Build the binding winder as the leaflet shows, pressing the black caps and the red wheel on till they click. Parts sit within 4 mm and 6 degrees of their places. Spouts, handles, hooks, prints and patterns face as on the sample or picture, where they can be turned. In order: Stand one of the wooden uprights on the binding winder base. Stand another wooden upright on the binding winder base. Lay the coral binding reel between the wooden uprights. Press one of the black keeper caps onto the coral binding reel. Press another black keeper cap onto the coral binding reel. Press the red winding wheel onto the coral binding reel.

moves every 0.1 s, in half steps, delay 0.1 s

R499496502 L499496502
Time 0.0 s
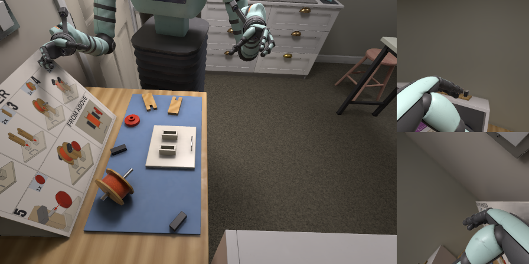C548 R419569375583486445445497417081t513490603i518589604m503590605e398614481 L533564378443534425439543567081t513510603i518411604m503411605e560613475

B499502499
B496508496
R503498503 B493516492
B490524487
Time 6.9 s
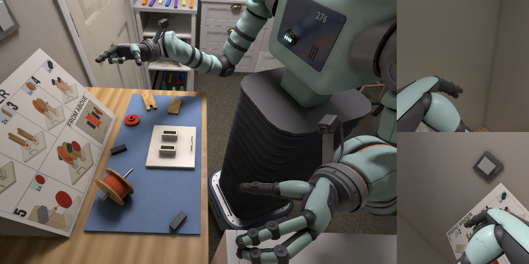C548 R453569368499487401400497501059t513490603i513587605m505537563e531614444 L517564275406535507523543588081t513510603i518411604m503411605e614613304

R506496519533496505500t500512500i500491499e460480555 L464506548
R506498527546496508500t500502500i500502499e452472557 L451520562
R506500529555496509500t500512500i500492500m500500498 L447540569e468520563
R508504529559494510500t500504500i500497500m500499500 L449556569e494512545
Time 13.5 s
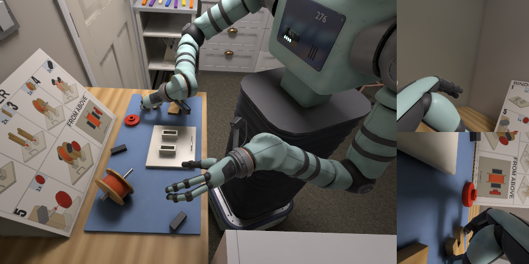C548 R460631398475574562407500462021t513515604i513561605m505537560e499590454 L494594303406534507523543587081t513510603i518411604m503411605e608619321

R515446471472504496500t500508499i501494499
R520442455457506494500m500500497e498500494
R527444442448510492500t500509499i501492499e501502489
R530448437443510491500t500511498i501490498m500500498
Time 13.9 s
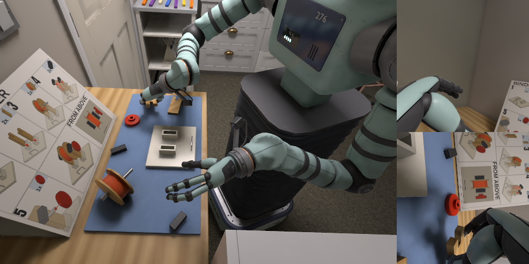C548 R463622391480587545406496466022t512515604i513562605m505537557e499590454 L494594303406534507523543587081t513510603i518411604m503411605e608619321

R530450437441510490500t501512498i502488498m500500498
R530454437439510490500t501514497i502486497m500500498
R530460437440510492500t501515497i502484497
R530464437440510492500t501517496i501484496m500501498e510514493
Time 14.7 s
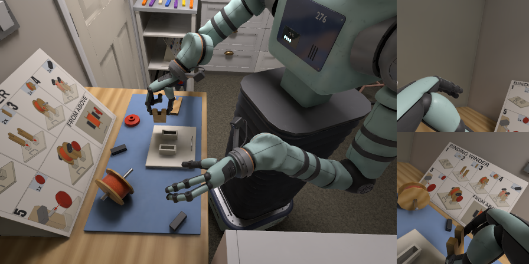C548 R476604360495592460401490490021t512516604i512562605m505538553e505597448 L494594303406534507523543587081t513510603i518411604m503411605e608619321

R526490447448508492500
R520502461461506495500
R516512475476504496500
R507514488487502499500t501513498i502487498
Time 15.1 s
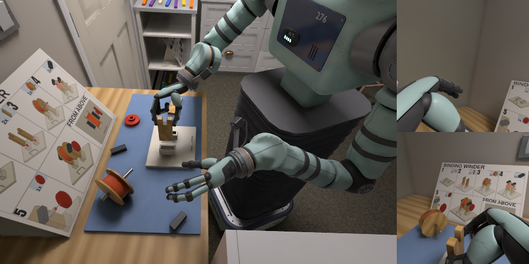C548 R482602347496569428400495500021t512516604i512562605m505538552e513604446 L494594303406534507523543587081t513510603i518411604m503411605e608619321

R501510498t501507499i502492499
R502504501i501493499
Rm500500501
hold
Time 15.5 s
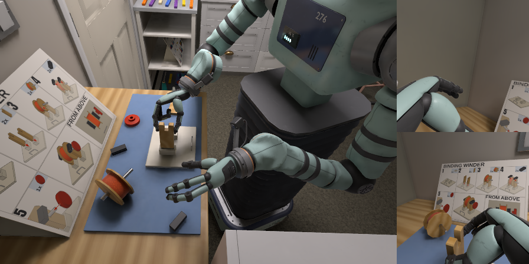C548 R483604345496567426400495501022t512515604i513562606m505538552e514605447 L494594303406534507523543587081t513510603i518411604m503411605e608619321

hold
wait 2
R501498504
hold
R501496502
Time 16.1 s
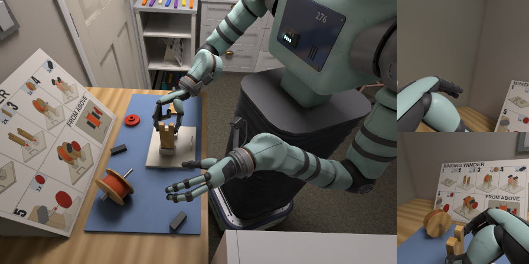C548 R483604346496567426400495501022t512515604i513562606m505538553e514605447 L494594303406534507523543587081t513510603i518411604m503411605e608619321

R501496502
hold
hold
R501502504502502499500
R500506506504504499500e498498501
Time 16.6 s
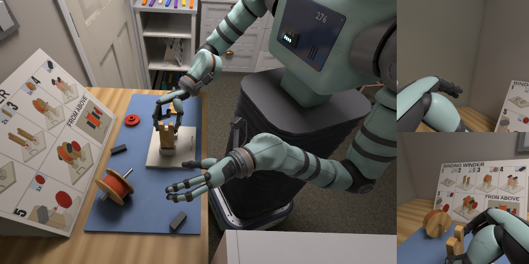C548 R482604346496567426400495501022t512515604i513562606m505538553e513605447 L494594303406534507523543587081t513510603i518411604m503411605e608619321

R501506504504502499500
R501504502
R501502502
R502502501
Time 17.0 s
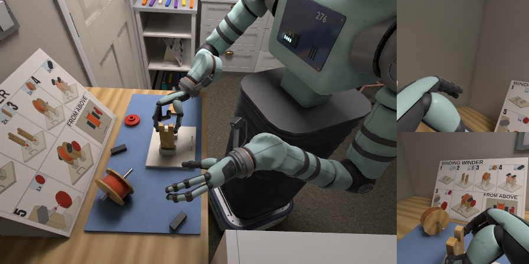C548 R482606346495568427400496502022t512515604i513562606m505538553e513605447 L494594303406534507523543587081t513510603i518411604m503411605e608619321

R502502501
R502502501
R501504502
R501506502
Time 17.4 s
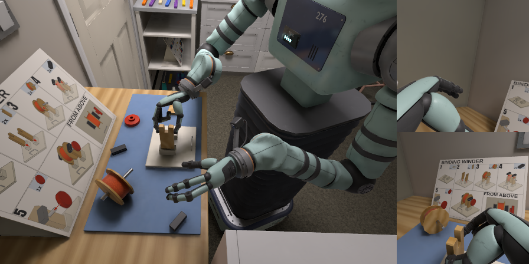C548 R482607346495568427400496502022t512515604i513562606m505538553e514605448 L494594303406534507523543587081t513510603i518411604m503411605e608619321

R502504501
Rt499508499i501491499
Rt499510498i501489498
Rt499512498i501487497
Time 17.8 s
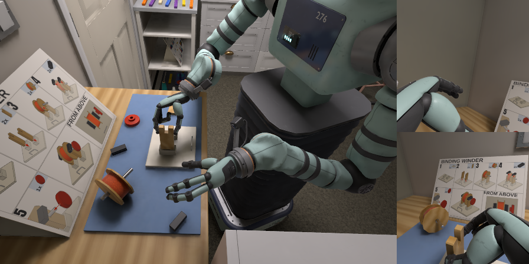C548 R482608347495568427400495502022t513515604i513562606m505538553e514605448 L494594303406534507523543587081t513510603i518411604m503411605e608619321

Rt500514497i502485496
R502502501t501523494i503477493
R502504501t502529491i504472490
R502510499
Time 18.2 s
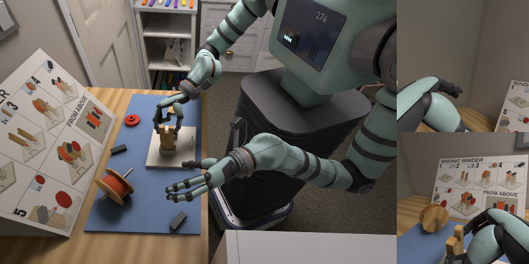C548 R482609347495568427400496502021t513516604i514561605m505538553e514605448 L494594303406534507523543587081t513510603i518411604m503411605e608619321

R502516499t501530490i502471489m500500499
R500520500
R500524500
R500520500
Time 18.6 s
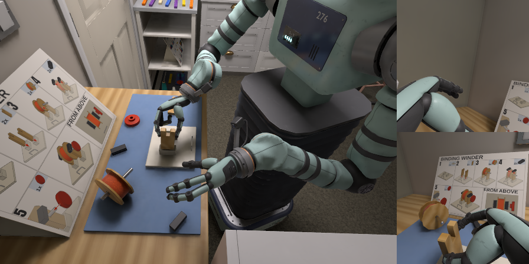C548 R483612347495568427400496503021t516514605i529558605m505538553e515606449 L494594303406534507523543587081t513510603i518411604m503411605e608619321

R498516501t500532490i487475490
R498514501
Rt502532490i487474489
R494508502
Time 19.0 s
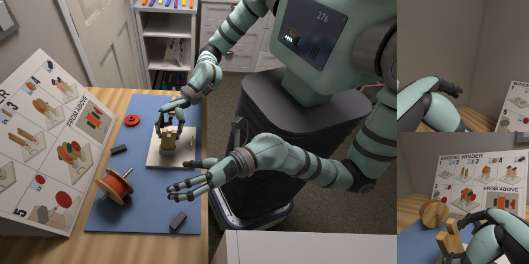C548 R483613347495568426400496503021t517515604i526559605m505538552e516606449 L494594303406534507523543587081t513510603i518411604m503411605e608619321

R494502502503500497500
R496500499503500495500
hold
hold
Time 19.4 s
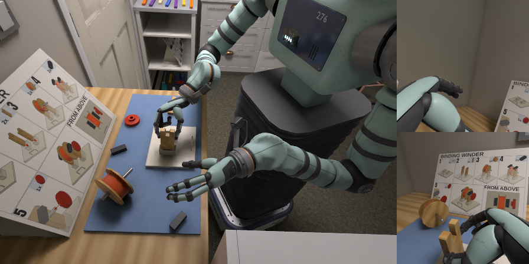C548 R482613347497568427400498502021t516515604i519560605m505538552e515606449 L494594303406534507523543587081t513510603i518411604m503411605e608619321

R499506502
R499508502e497498503
R500514500501502502500t503531490i498472490e499498504
R500520500e505502503
R500522500
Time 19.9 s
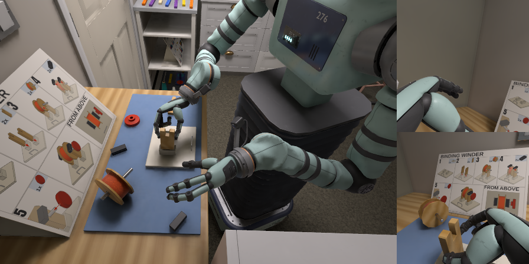C548 R482613347496568427400497502021t517516604i519560605m505538552e515605450 L494594303406534507523543587081t513510603i518411604m503411605e608619321

R502524499502500501500i497470488
R501522498
R499518498
R502514499
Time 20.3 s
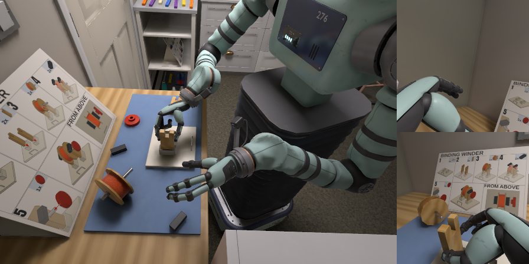C548 R482616347495568427400495502020t520517604i518562606m505538552e515606450 L494594303406534507523543587081t513510603i518411604m503411605e608618321

R502510499
R501502498501500498500
R499496498501500496500t498528491i500470489
R499496498501502496500
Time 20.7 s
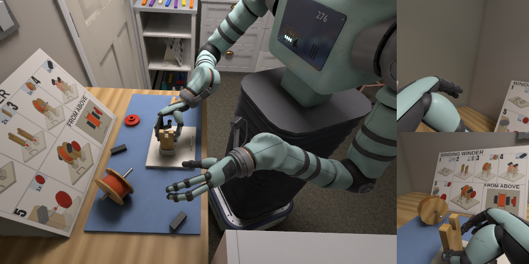C548 R482616347496568427400496502020t520517604i517562606m505538552e515606450 L494594303406534507523543587081t513510603i518411604m503411605e608618321

hold
hold
hold
R502504501
R502508501
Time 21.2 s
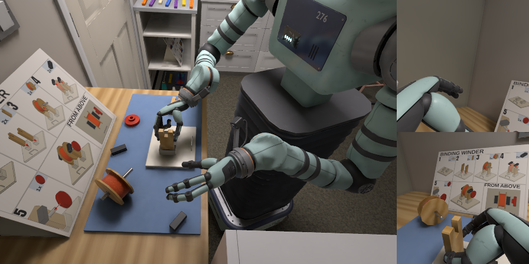C548 R482616347497568427400497502020t516517604i512562605m505538552e515606450 L494594303406534507523543587081t513510603i518411604m503411605e608618321

R502514501501500502500t500529490
R504520501
R504522499502502501500
R503520497t498528491
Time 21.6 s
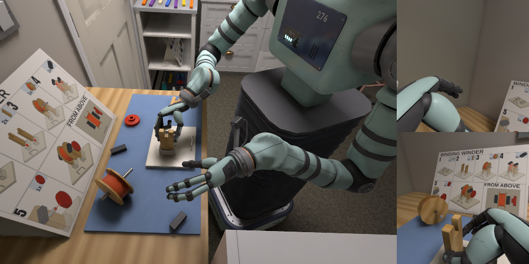C548 R482617347495568427400495502020t518517604i513562605m505538552e516606451 L494594303406534507523543587081t513510603i518411604m503411605e608618321

hold
R501510498
R501500498501500496500t497528491
R499494498
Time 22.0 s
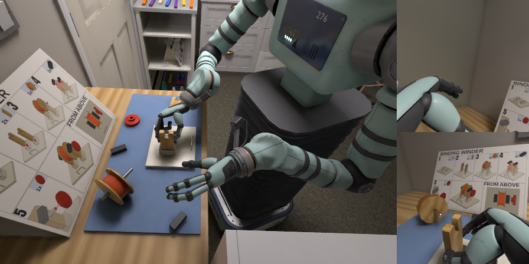C548 R482618347496568427400496502020t517517604i513562605m505538552e516606451 L494594303406534507523543587081t513510603i518411604m503411605e608618321

R499494498501500498500
hold
hold
Rt499522494i504477493
Rt499508499i501492499
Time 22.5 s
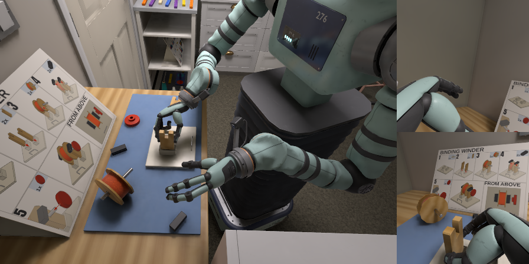C548 R482617347497569427400497502021t515517604i513562605m505538552e516606450 L494594303406534507523543587081t513510603i518411604m503411605e608618321

Rt500499500i500501500
Rt500499500i499501500
Rt500499500i500502500
Rt500498500i500502500
Rt500494500i500505500m500500502
Rt498493500i500506500m500499505
